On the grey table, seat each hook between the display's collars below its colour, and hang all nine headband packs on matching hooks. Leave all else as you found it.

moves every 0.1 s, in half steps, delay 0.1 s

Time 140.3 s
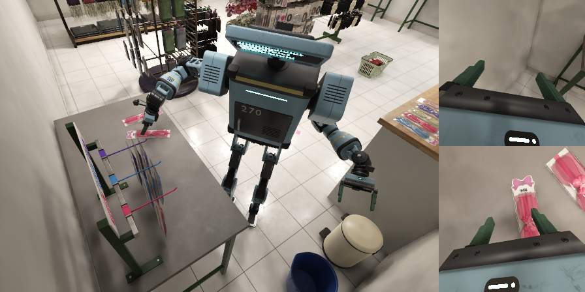C548 R402731489455589493488502599079e462674561 L652717369464527411411520541110e651710492

R485528545506504480500e503506499
R487528520e493500496
R492518505501500498500e495502497
hold
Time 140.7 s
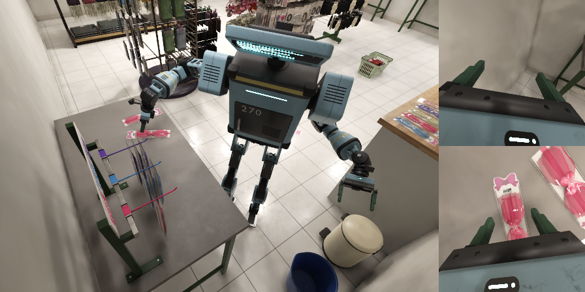C548 R399737497467594496491500600079e464675561 L652717369464528411411519541110e651710492

hold
hold
R489514495
R477530492
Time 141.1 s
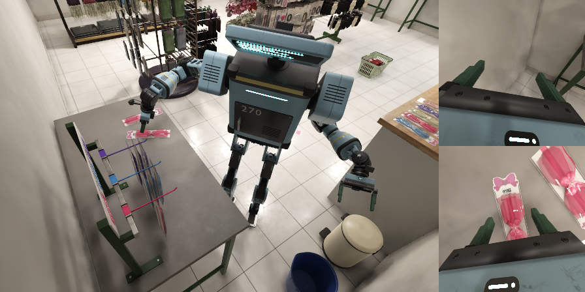C548 R399737497466594497491500600079e463675561 L652717369464528411411519541110e651709492

R474542493502500501500
R477548495
R483544496
R488534500
